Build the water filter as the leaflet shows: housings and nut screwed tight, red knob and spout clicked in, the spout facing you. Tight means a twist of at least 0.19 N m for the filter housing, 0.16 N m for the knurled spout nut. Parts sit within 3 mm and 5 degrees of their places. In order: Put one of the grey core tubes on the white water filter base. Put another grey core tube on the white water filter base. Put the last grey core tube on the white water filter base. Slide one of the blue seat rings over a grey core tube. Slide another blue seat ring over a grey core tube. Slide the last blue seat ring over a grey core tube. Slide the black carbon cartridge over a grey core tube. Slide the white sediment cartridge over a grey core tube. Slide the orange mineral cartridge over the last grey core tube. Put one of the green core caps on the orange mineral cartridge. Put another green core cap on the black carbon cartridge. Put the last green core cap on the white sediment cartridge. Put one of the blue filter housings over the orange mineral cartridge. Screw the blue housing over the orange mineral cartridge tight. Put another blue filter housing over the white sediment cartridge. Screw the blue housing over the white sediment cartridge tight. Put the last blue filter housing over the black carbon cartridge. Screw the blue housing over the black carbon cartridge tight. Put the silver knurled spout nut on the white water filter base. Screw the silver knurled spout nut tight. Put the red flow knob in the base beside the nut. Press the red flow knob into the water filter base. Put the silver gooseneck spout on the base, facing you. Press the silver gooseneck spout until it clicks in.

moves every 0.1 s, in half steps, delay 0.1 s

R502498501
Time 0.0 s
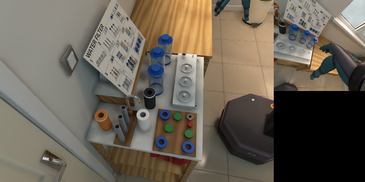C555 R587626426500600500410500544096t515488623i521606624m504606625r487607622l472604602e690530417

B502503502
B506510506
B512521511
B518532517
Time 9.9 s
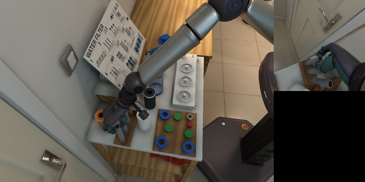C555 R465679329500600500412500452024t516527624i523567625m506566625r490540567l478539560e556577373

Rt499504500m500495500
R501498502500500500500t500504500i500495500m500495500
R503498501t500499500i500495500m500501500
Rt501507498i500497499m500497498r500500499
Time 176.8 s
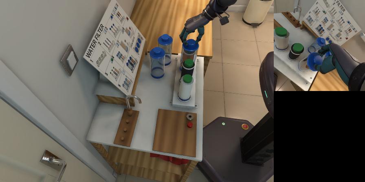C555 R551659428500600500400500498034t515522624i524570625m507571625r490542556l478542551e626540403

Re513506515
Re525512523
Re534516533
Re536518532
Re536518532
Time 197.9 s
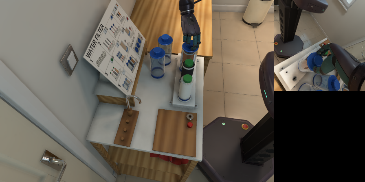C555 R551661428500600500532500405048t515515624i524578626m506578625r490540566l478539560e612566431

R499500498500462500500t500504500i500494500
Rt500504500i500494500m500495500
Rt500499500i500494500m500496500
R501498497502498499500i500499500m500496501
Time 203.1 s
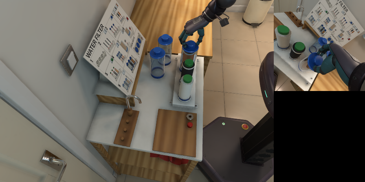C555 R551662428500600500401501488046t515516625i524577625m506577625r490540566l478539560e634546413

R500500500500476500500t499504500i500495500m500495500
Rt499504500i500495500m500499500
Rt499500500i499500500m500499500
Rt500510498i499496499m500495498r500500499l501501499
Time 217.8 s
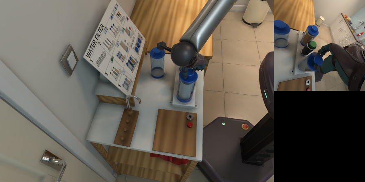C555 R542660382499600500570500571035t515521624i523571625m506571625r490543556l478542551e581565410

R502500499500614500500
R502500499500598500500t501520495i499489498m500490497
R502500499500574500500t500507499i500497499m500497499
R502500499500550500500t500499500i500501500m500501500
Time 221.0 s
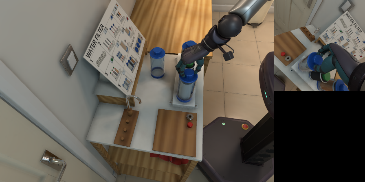C555 R542660382500600501400500491038t515520625i524572626m506574626r490540566l479539559e630560429

Rt501519496i498491498m500490497r500500497l500500497
R502500499500502500500t501518496
R502500499499514498500t501518496i499490498m500490498r500500497
R502500499499530498500t501518496r500500497l501501498
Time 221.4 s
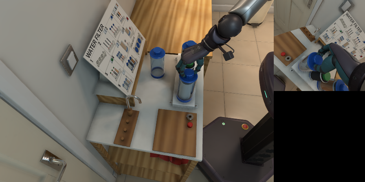C555 R542660382500600500400500491036t515522624i524572625m506573625r490540563l479539557e630560429

R502500499500556500500t502519496i499490498l501501498e463498496
R502500499500580500500t502520495m500489497r500500497l501501498
R502500499500602500500t502521495i498489498r500501497l500500498e405488475
R501500502500616500500t502523494i498488497m499487496l500500498
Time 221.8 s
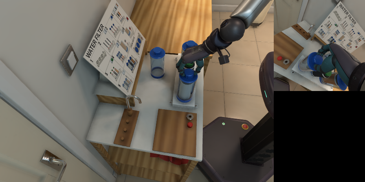C555 R542660382500600500402500518035t515522624i524571625m506573625r490540560l479540555e625559428

R502500499502622499500t502525493i498487497r500501497l500500498e368486445
R503500501502626499500l500501498
R503500501502626499500r500501498e378508444
R503500501502626499500l500501499
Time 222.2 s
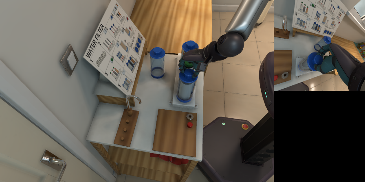C555 R541660382500600499436501577035t515522624i524571625m506572625r490541557l479540552e605557420

R504500501502624499500
R504500501502624499500r499502499e420532470
R504500501500624500500
R504500501500626500500
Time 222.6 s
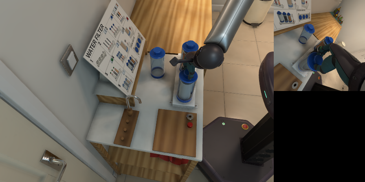C555 R541660382500600500505500600035t515522624i524571625m506572625r490542556l478541551e588560412

R504500501500626500500
R504500499500624500500e473532507
R504500499500624500500
R504500499500622500500
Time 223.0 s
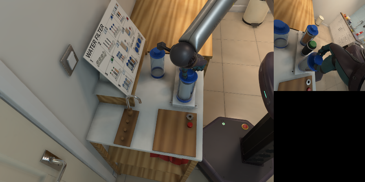C555 R541660382500600501571500570035t515522624i524571625m506572625r489543556l478542551e581565410

R504500499500612500500
R504500499498598501500t501519495i499490498m500491497
R504500499498572501500t500507499i500497499m500497499
R504500499498550501500t500499500i500501500m500501500
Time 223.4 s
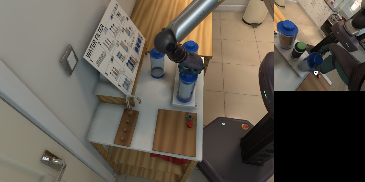C555 R542660382500600501599500511035t516522624i524571625m506572625r489543556l478542551e581568414

Rt500497500i500504500m500503500
R501500497500508500500t500496500i500506500m500505500
R502498499500488500500t500491500i499510500m500510500r500498504l500499502
R500498500500472500500i500507500m500507500l501498505
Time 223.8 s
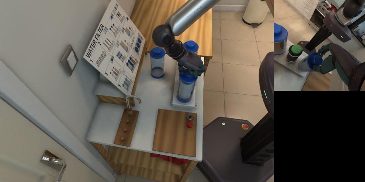C555 R542660382500600500599500489042t516518625i524574625m506575625r489543556l478542551e583568415

R503498501500448500500t500496500r500498507l500499504
R502500499500426500500i500501500r500500504
R502500499500400500500r500500502l501499503
R502498499500382500500r500500502e492490482
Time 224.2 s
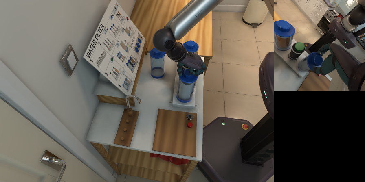C555 R542660382500600500599500514055t515511625i524581625m506582625r490541562l478540555e581568413

R502498499500370500500l501499503
R502498499500366500500r500500502
R503498501500366500500r500500502
R502498499500366500500l500500501e543468509
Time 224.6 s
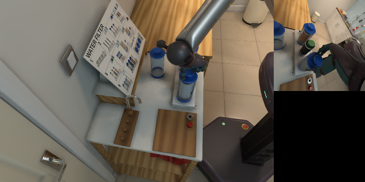C555 R542661382500600500565500576055t515512625i524581625m506582625r490541564l479539559e581565411

R503498501501366502500r500499501
R503498501501366502500r500499501
R503498501501366502500e592474541
R504498499500366500500
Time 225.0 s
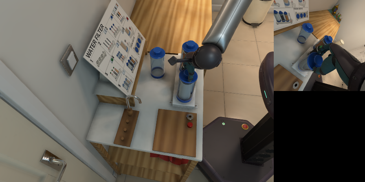C555 R541660382500600500490500600055t515512625i524581625m506582625r490540566l478539559e590559413

R504500499500366500500
R503500501500368500500e637506564
R503498501501370502500
R503498501499376503500t500504500i500496500m500496500e631524551
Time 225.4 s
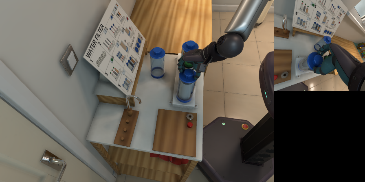C555 R542661382501600500422501563055t515512625i524581625m506582625r490540566l478539559e610557422

R503498501499388503500t500505500i500495500m500495500e606516532
R503498501498402501500i500495500m500495500
R499496503498424501500t500504500i500495500m500495500e542490494
R496496501497446503500t500504500i500495500m500495500
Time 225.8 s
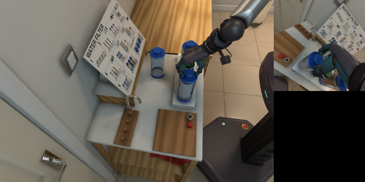C555 R542661381501600501400501499046t515516625i524577625m506577625r490540566l478539559e628559428

R496496501497468503500t500504500i500499500m501500500
Rt500504500i500501500
Rt499504500i500502500
Rt499501500m500501500
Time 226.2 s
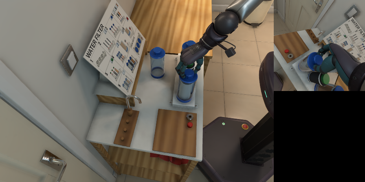C555 R542660382500600500403500474041t516520625i524575626m507576626r490540566l478539559e632560429

Rt500509498i500494499m499494499r500500499l501500499
Rt501519495i499489498m499489497r500500497l501500497
Rt502526492i499486497m499487496
R499500498500508500500r500500497
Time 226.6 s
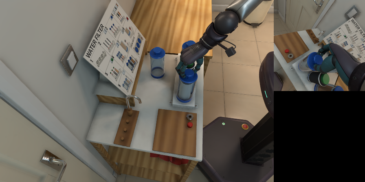C555 R542660382500600500404500474037t515522624i524573625m506573625r490540565l479539558e632560429

R500500500500522500500t502525493i498487498m500488497r500500497l501501497
R502500499502542499500e478470472
R502500499502562499500m500489497r500500497
R500500500502582499500i498487497r500501497l500500498e454500494
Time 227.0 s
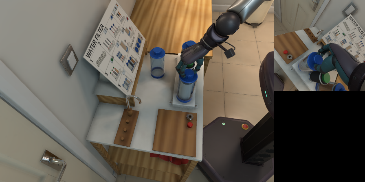C555 R542660382500600500401500484035t515523624i524572625m506572625r490540561l479540555e630557426

R500500500500602500500
R500500500500620500500r500501497l500500498e391494471
R500500500501630502500
R500500500503634501500
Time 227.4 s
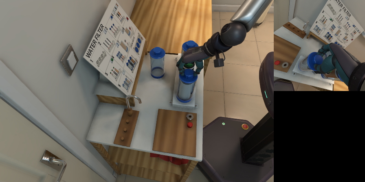C555 R542660382501600499407501538035t515523624i524572625m506572625r490541558l479540553e619556424

R501500502502634499500r500501499l500501499e365506442
R503500501501634497500
R503500501499634498500
R503500501499634498500r499501499l500501499e411534466
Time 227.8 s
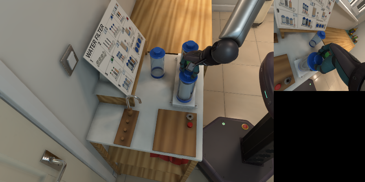C555 R541661382499600500461500592035t515522624i524572625m506572625r490542557l478541551e597556414

R504500501499634498500
R504500501499634498500
R504500501499636498500
R504500501499634498500e469536508
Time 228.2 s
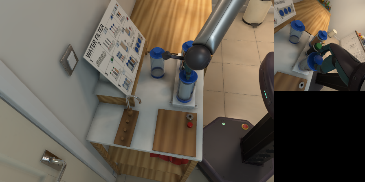C555 R541661382499600500538500593035t515522624i524572625m506572625r490542556l478542551e584561409

R504500501500634500500
R504500499500628500500
R504500499500616500500e508526535
R504500499498596501500t501517496i499492498m500493498
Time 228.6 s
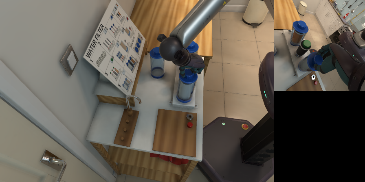C555 R541661382500600501592500538035t516522624i524572625m506572625r489542556l478542551e580566411

R504500499498570501500t500504500i500498500m500498500
R504500499498544501500t500498500i500502500m500502500
Rt500497500i500504500m500504500
R502500499498504501500t500494500i500507500m500507500r500500501l500500501
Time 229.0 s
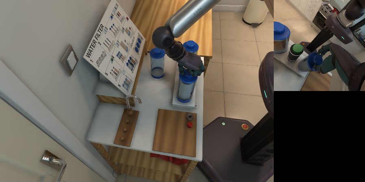C555 R542661382500600501600500492038t516520625i524573625m506572625r489542556l478542551e582568416

R503500501500488500500t500491499i500508500m500508500r500500503l500499503
R501500502500468500500r500499504l501497504
R502500499500444500500t500497500r500498507l501499504
R502498499500420500500r500500504
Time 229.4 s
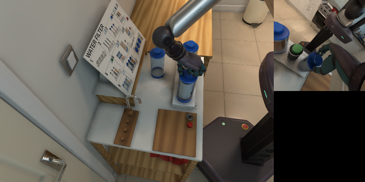C555 R542661382500600500600500496054t515512624i524581625m506581625r490542559l478540553e582569415

R502498499500398500500r500500504l500500502
R502498499500384500500r500500502l500500502e494490481
R502498499500376500500r500500502
R502498499500376500500r500500502l501500502
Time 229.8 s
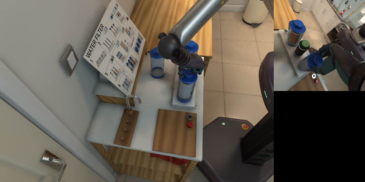C555 R542661382500600500588500548055t515512625i524582625m506582625r490541564l478540556e580567412

R503498501501376502500
R502498499501376502500r500499501e539472508
R502500499500374500500l500500501
R502500499500374500500
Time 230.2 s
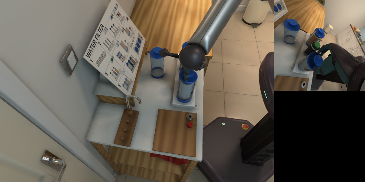C555 R542661382500600500532500595055t515512625i524582625m506582625r490541566l479540558e584563411

R503498501500374500500
R504498501500374500500e597478546
R504498501501374502500
R503500501501374502500e622502563
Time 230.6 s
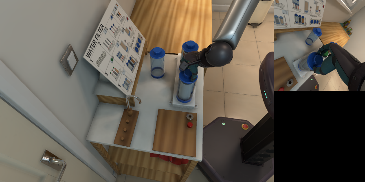C555 R541661382501600500459500591055t515512625i524582625m506582625r490540566l478540559e597558416

R503498501501376502500
R503498501500380500500t500505500i500495500m501495500e630520556
R503498501498390501500
R500498500498406501500i500495500
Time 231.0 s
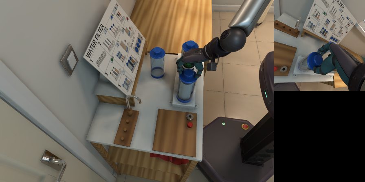C555 R542661382501600501408501540054t515512625i524581625m506581625r490540566l478540559e617559426

R501498502497432503500t500504500i500495500m500495500
R498496501499456503500t499504500i500495500m500495500
Rt499504500i500495500
R500498500t500505500i500495500m500501500
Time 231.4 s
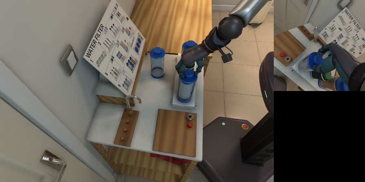C555 R542661382500600501400500495042t515518625i524574625m507575625r490540566l478540559e629560428

Rt500505500i499500500
R503500501498500501500t501507499i499497499m500496499
Rt501516496i499492498m499491498r500500497l501500498
Rt502524493i499486497m499486496
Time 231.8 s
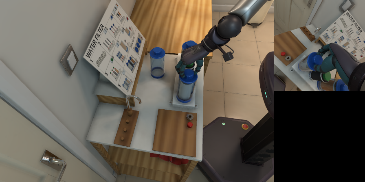C555 R542661382500600500400500491038t515521625i524573626m507575625r490540566l478540559e630559428

R500498500t502524493i499486497r500500497l501501497
Rt502525493i498485497m500487496r500500497
Rl501500498
R502498499500504500500r500500497l500500498
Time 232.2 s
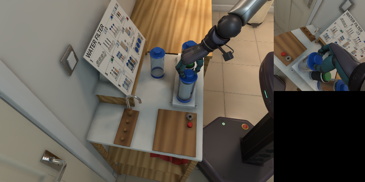C555 R542661382500600500400500491035t515522624i524571625m506572625r490540562l479540556e630560428

R502500499502516499500l500500498e491504503
R502500499502534499500r500501497l500500498
R502500499500562500500
R502500499500584500500r500501498l500501498e430496487
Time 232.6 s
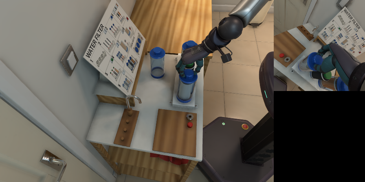C555 R542661382500600500400500503035t515522624i524571626m507572625r490540559l479540553e628560429

R502500499500606500500
R502500499500618500500r500501498l500501498e376486457
R503500501500624500500
R503500501502626499500e370500444
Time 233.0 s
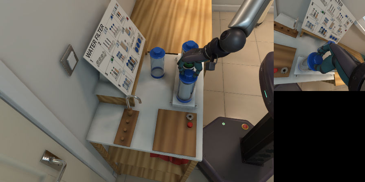C555 R541661382500600499420500560035t515522624i524571626m507572625r490541557l478541551e614558425

R503500501502626499500r500502499
R503500501502626499500
R504500501502624499500e409528461
R504500501500624500500
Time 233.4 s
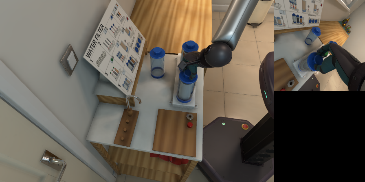C555 R541661382499600500481500598035t515522624i524571626m507572625r490543556l478541551e594559415

R504500499499624498500
R504500499499624498500
R504500499499624498500e464534499
R504500499500624500500
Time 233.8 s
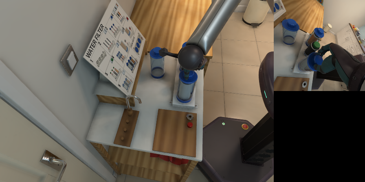C555 R541661382500600500552500585035t515522624i524571626m507572625r490543556l478541551e582564411

R504500499500624500500
R504500499500622500500
R504500499500610500500
R504500499498594501500t500517496i499491498m499492498
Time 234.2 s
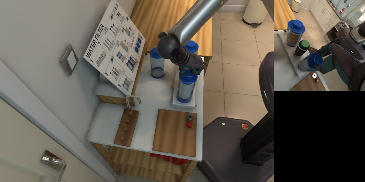C555 R542661382500600501596500529035t515522625i524571626m507572625r490543556l478541551e580568413

R504500499498568501500t500504500i500498500m500498500
R502500499498544501500t500499500i500502500m500502500
Rt500497500i500504500m500504500
R501500497500504500500t500494500i500508500m500507500r500499501l500500501
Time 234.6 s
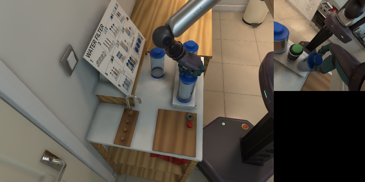C555 R542661382500600500600500490038t515519625i524572626m507573625r490543556l478541551e582569416

R502500499500486500500t500491499i499511499m500510500r500498504l500499503
R502498499500468500500t500493500i499507500m500505500e491506497
R503498501500444500500t500497500r500498506l501498506
R502498499500420500500r500499504l500500504
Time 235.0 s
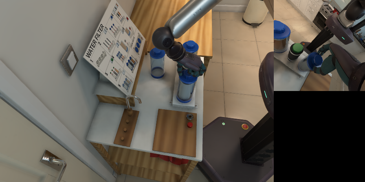C555 R542661382500600500600500499056t515511624i524582625m507582625r490541559l478540554e582569416

R502500499500398500500t500501500l500500503
R502498499501384502500r500500502l500500502
R503498501501378502500r500500502
R502498499501374502500e514476491
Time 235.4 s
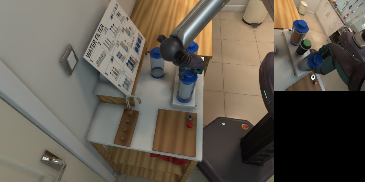C555 R542661382500600500583500556055t515512625i523582626m507581625r490540563l478540558e580568413

R502500499502374499500r500500502l501500501
R502498499502374499500
R502498499500376500500e552472517
R503498501500376500500
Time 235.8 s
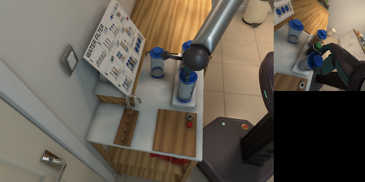C555 R541661382500600500523500597055t515512625i523582626m507581625r490540566l479540559e583564412

R504498501500374500500
R503498501500374500500e597478544
R504498499500374500500
R503500501500376500500e624500562
